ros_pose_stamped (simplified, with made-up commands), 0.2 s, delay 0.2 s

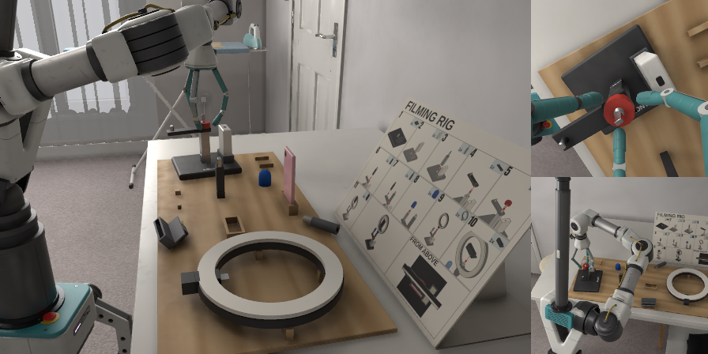R 499 165 141, -1 0 -100, 74 -67 -1, 45, tips 0 -29 199, 25 15 199, -25 15 199. Base. Camera 707 -1001 476, -3 92 -39, 100 4 0
pose: {position: {x: 0.4986, y: 0.1649, z: 0.1405}, orientation: {x: -0.913, y: -0.408, z: 0.005, w: 0.001}}
gripper: {position: 0.0450}
thumb: {thumb_x: 0.0000, thumb_y: -0.0287, thumb_z: 0.1989}
index: {index_x: 0.0249, index_y: 0.0145, index_z: 0.1993}
middle: {middle_x: -0.0252, middle_y: 0.0146, middle_z: 0.1992}
base: {forward: 0.0000, left: 0.0000, turn_left: 0.000}

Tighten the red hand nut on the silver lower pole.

pose: {position: {x: 0.4987, y: 0.1647, z: 0.1403}, orientation: {x: -0.913, y: -0.407, z: 0.006, w: 0.001}}
gripper: {position: 0.0322}
thumb: {thumb_x: 0.0000, thumb_y: -0.0233, thumb_z: 0.1989}
index: {index_x: 0.0180, index_y: 0.0110, index_z: 0.1992}
middle: {middle_x: -0.0182, middle_y: 0.0110, middle_z: 0.1991}
base: {forward: 0.0001, left: 0.0000, turn_left: 0.000}
